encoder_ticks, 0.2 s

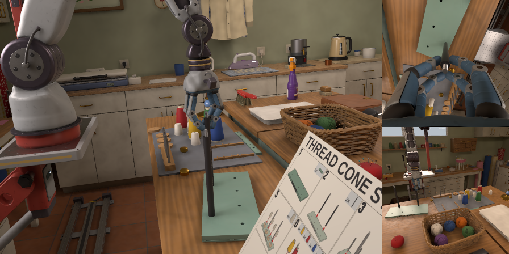R joints 1 25 129 0 25 166, 634 -8 199, 1 0 -100, -97 -23 -1, 12, tips 18 -14 147, 18 14 146, -18 6 144, -18 -7 144. Torso joints 523. Base. Camera 487 -947 458, 11 96 -27, 99 -14 -8
2061,2333,3517,2049,2336,3933,12,18,-14,147,18,14,146,-18,6,144,-18,-7,144,523,0,0,2048

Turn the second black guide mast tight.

2063,2334,3516,2053,2342,3877,12,18,-14,147,18,15,146,-18,7,144,-18,-7,143,523,0,0,2048
